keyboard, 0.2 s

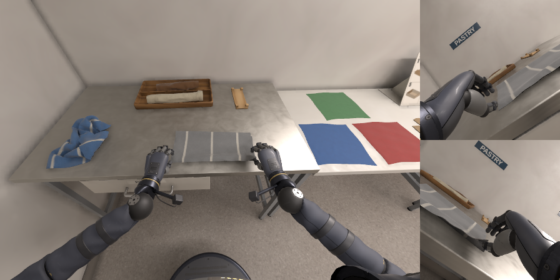R 180 533 385, -13 71 69, -14 -70 70, 21, tips 15 29 125, 21 65 125, 4 65 125, -13 65 122, -28 67 109. L -158 532 371, 9 70 70, -8 71 -70, 20, tips 15 -29 124, 21 -64 126, 4 -64 125, -13 -65 122, -27 -67 110. Base. Head -3 49. Camera 1438, 0 75 66, 100 0 0

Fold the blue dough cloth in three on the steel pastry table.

R> d16 r22 s15 q2 L> a12 r21 s16 e2 x1
